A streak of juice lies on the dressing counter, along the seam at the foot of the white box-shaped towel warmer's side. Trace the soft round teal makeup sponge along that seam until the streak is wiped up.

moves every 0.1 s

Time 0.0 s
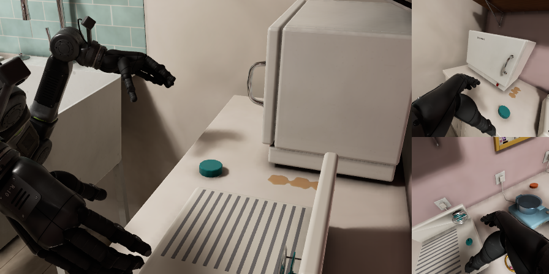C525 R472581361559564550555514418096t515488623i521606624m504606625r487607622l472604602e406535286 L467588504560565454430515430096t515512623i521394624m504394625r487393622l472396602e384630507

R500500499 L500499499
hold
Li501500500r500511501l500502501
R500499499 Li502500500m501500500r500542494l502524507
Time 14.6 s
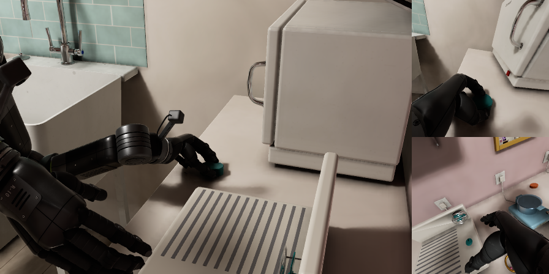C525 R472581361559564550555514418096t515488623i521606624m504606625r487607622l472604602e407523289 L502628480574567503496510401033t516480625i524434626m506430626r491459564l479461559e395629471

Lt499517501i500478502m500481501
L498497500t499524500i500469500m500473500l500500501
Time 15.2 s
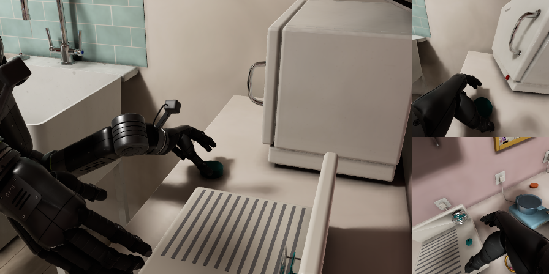C525 R472581361559564550555514418096t515488623i521606624m504606625r487607622l472604602e407523289 L500620480574567503496510401090t515506624i524401625m506400625r491459566l479461560e397629472

L493462500499500495500e509498504
L493459500499500492500e509498502
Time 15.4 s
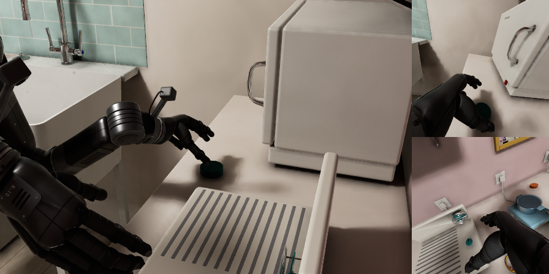C525 R472581361559564550555514418096t515488623i521606624m504606625r487607622l472604602e407523289 L499613480576565503496509401091t515506624i524400625m506400625r491459566l479461560e398629473

L494464500499500492500
L496473500499500494500
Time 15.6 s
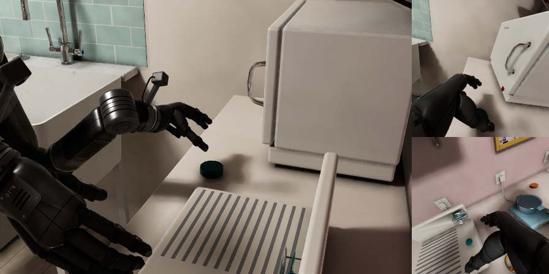C525 R472581361559564550555514418096t515488623i521606624m504606625r487607622l472604602e407523289 L498605480580560503496509400091t515506624i524401625m506400625r491459566l479461560e400628473

L498485500
hold
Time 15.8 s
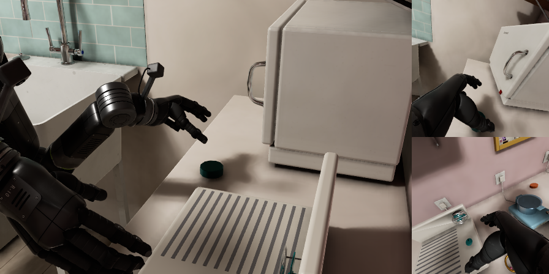C525 R472581361559564550555514418096t515488623i521606624m504606625r487607622l472604602e407523289 L498602480581558502497508400091t515506624i524401625m506400625r491459566l479461560e401628473

hold
hold
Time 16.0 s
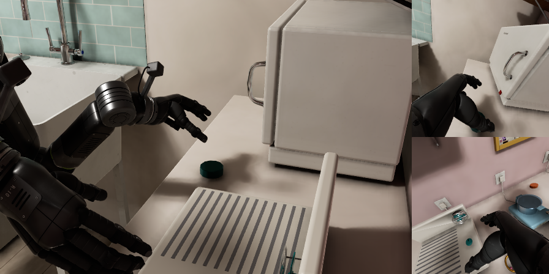C525 R472581361559564550555514418096t515488623i521606624m504606625r487607622l472604602e407523289 L498602481581558502497508400091t515506624i524401625m506400625r491459566l479461560e401628473

hold
hold
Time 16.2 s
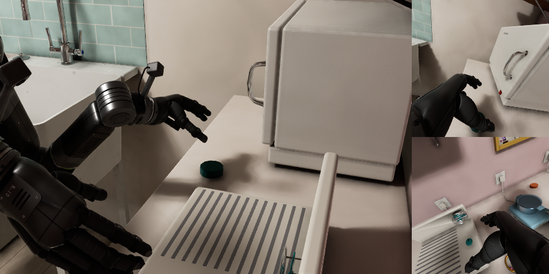C525 R472581361559564550555514418096t515488623i521606624m504606625r487607622l472604602e407523289 L498602481581558502497508400091t515506624i524401625m506400625r491459566l479461560e401628473

hold
hold
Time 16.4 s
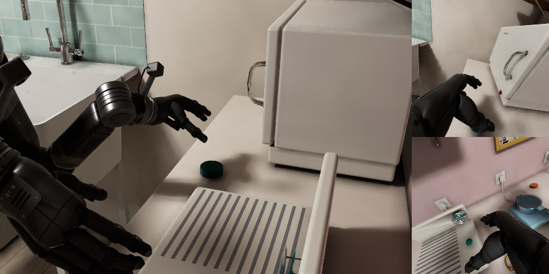C525 R472581361559564550555514418096t515488623i521606624m504606625r487607622l472604602e407523289 L498602481581558502497508400091t515506624i524401625m506400625r491459566l479461560e401628473

hold
hold
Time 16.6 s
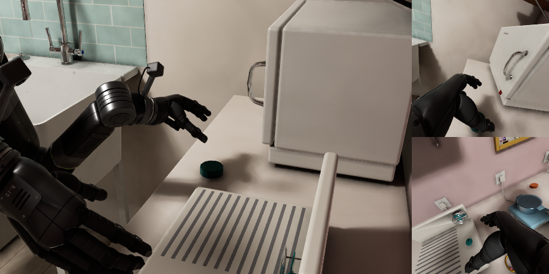C525 R472581361559564550555514418096t515488623i521606624m504606625r487607622l472604602e407523289 L498602481581558502497508400091t515506624i524401625m506400625r491459566l479461560e401628473

hold
hold
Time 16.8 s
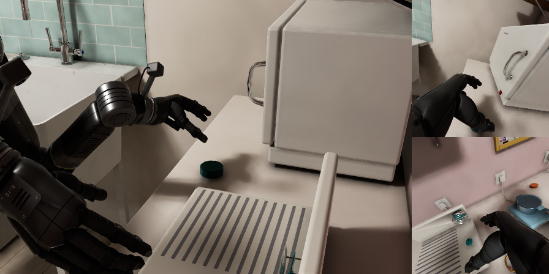C525 R472581361559564550555514418096t515488623i521606624m504606625r487607622l472604602e407523289 L498602481581558502497508400091t515506624i524401625m506400625r491459566l479461560e401628473

hold
hold
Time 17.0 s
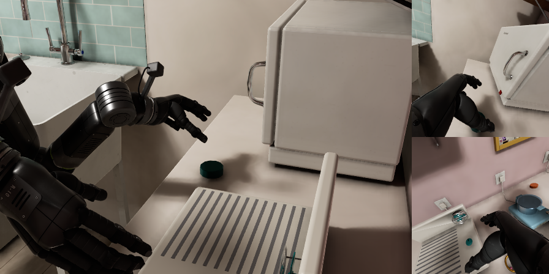C525 R472581361559564550555514418096t515488623i521606624m504606625r487607622l472604602e407523289 L498602481581558502497508400091t515506624i524401625m506400625r491459566l479461560e401628473

hold
hold
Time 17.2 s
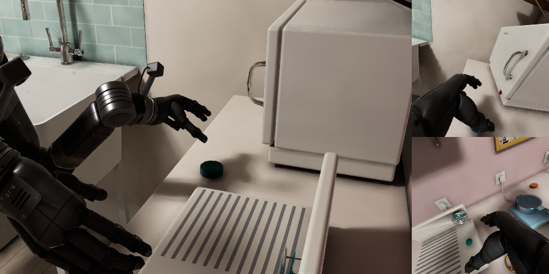C525 R472581361559564550555514418096t515488623i521606624m504606625r487607622l472604602e407523289 L498602481581558502497508400091t515506624i524401625m506400625r491459566l479461560e401628473

hold
hold
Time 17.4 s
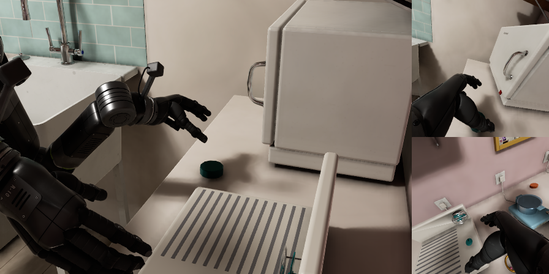C525 R472581361559564550555514418096t515488623i521606624m504606625r487607622l472604602e407523289 L498602481581558502497508400091t515506624i524401625m506400625r491459566l479461560e401628473

done
